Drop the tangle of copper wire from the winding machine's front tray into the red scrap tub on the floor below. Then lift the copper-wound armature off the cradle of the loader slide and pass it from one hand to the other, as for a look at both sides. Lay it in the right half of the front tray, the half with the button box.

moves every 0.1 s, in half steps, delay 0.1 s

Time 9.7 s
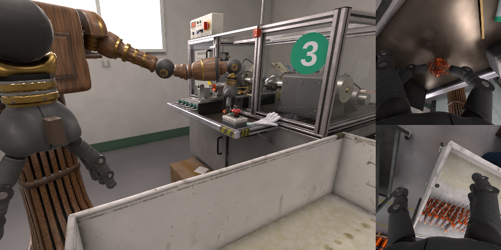C517 R448548315500600500559500581126t500425645i523574647m500574647r477574647e382517363 L550566514491599505478503403040t500531629i523410639m500473631r477416642e470508516

Li500504502
L497498500
L492496493502500499500i500503502
L486492488502500496500i500504502
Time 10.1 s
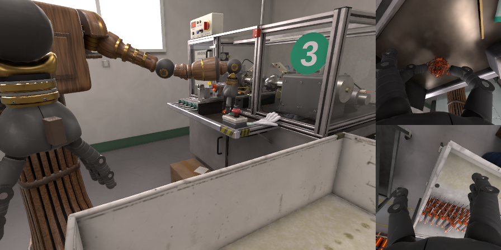C517 R448548315500600500559500581126t500425645i523574647m500574647r477574647e382517363 L550566514491599505478503403040t500531629i523415642m500473631r477421645e469509517

L473488478504500492500
L460486470506502491500
L449486463506502488500
L441486459506500485500i500502501
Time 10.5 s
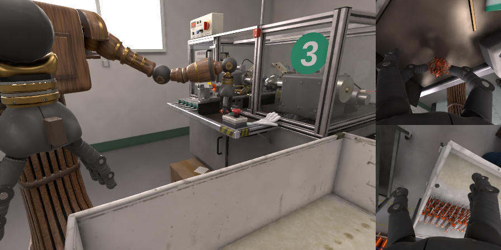C517 R448548315500600500559500581126t500425645i523574647m500574647r477574647e383517363 L544564508497600509477508403040t500531629i523419644m500473631r477422645e461520524

L435490457508498484500
L425496454510496483500
L417504453510494480500
L412514456509492478500
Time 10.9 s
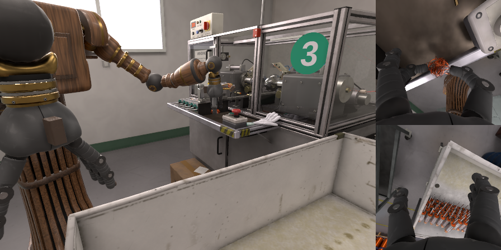C517 R448548315500600500559500581126t500425645i523574647m500574647r477574647e383517363 L528562499511598516481518403040t500531629i523421645m500473631r477422645e449531532

L410526460506492478500
L411538469506490481500
L414548480506490481500
L424560490504490482500
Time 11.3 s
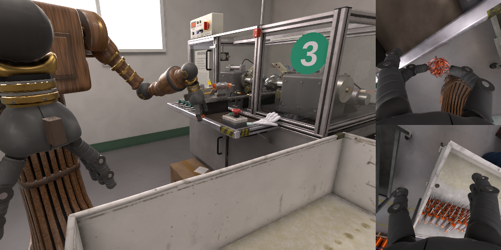C517 R448548315500600500559500581126t500425645i523574647m500574647r477574647e383517363 L509569491526594522492525404040t500531629i523421645m500473631r477422645e432543534

L437572500504490485500
L454582509504490485500
L468588517504492485500
L484592525502494486500
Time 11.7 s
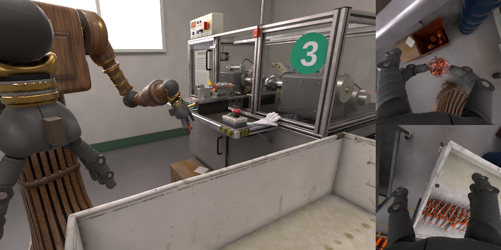C517 R448548315500600500559500581126t500425645i523574647m500574647r477574647e383517363 L497585492535589527502528404040t500531629i523421645m500473631r477422645e413551534

L497594532502494486500
L509594538502496489500
L516592541502498489500
L524588545502498489500
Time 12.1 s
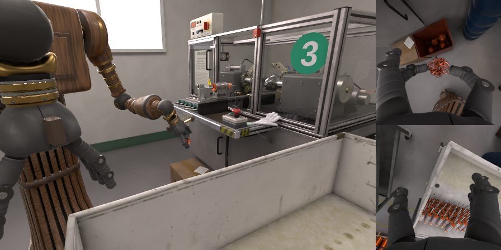C517 R448548315500600500559500581126t500425645i523574647m500574647r477574647e382517363 L497604498542586530508529405040t500531629i523421645m500473631r477422645e406552535

L529584548500498490500
L534578552500498490500
L539574555499498488500
L545570559497498490500
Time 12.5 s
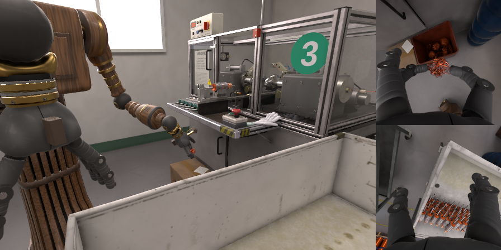C517 R448548315500600500559500581126t500425645i523574647m500574647r477574647e382517363 L504625510548582531512529405040t500531629i523421645m500473631r477422645e407551536

L547566562498496491500
L551560564498496491500
L552556566497498492500
L550550565497498492500
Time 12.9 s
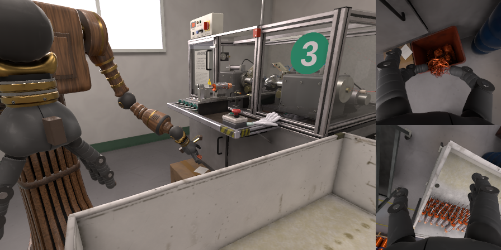C517 R448548315500600500559500581126t500425645i523574647m500574647r477574647e382517363 L515639524553579531517527405040t500531629i523421645m500473631r477422645e417550533

L546544563497498492500
L539536558495498494500
L532526549496498495500
L521518534
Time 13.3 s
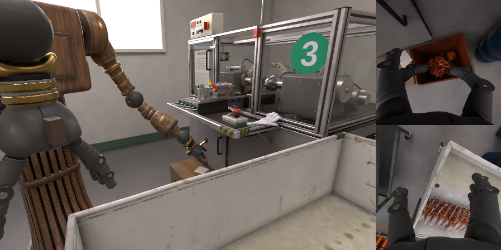C517 R448548315500600500559500581126t500425645i523574647m500574647r477574647e382517363 L525649537556577530519523405040t500531629i523421645m500473631r477422645e429547526

L513510520499500498500
L504504509
hold
hold
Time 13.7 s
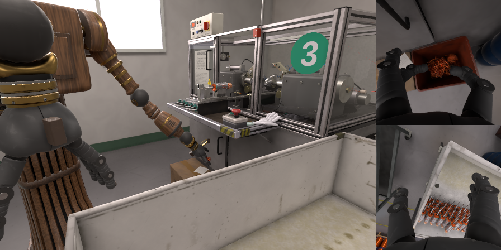C517 R448548315500600500559500581126t500425645i523574647m500574647r477574647e382517363 L527651541557577529520522404040t500531629i523421645m500473631r477422645e433546524

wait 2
Lt500497499m500505499
Lt500499500m500501500
Lt500502500m500498500
Lt500503500m500497500
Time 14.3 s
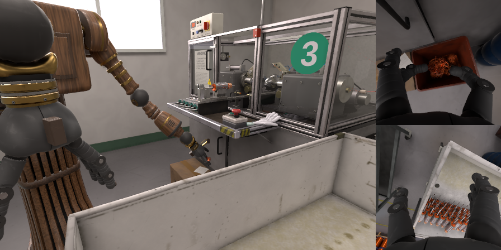C517 R448548315500600500559500581126t500425645i523574647m500574647r477574647e382517363 L527651541557577529520522404040t500531629i523421645m500473632r477422645e433546524

Lt500505501m500496500
Lt500507506i500489494m500490507r500489494
Lt500507508i500484490r500486492
Li500483489r500486492
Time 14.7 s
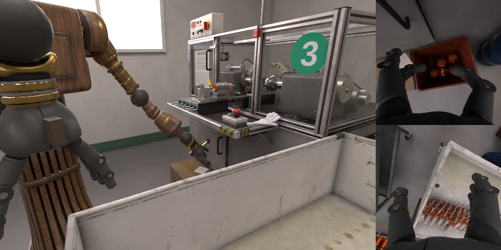C517 R448548315500600500559500581126t500425645i523574647m500574647r477574647e382517363 L527651541557577529520522404053t500536632i523416642m500465636r477417642e433546524

Li500488491r500487491
Li500491493r500489492
Li500494495r500492494
hold
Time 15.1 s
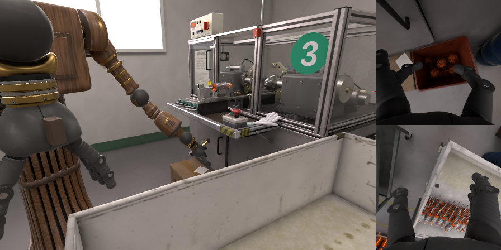C517 R448548315500600500559500581126t500425645i523574647m500574647r477574647e382517363 L527651541557577529520522404061t500540638i523401632m500461639r477402633e433546524

Lm500501500r500498498
hold
hold
Lt500502501i500501501m500499501r500500499
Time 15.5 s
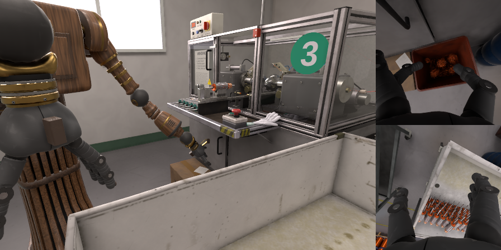C517 R448548315500600500559500581126t500425645i523574647m500574647r477574647e382517363 L527651541557577529520522404060t500540637i523398630m500462639r477399631e433546524

Lt500510506i500507506m500490506r500506505
Lt500523509i500517512m500480508r500514509
Lt500529507i500522514m500474507r500520512
Lt500525503i500521511m500478503r500515508
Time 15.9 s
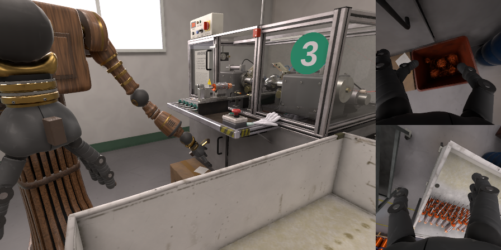C517 R448548315500600500559500581126t500425645i523574647m500574647r477574647e382517363 L527651541557577529520522404099t500560646i523412640m500442647r477415642e433546524

Lr500507503
Lt500508499i500507503m500492499r500500499
hold
Lr500496497
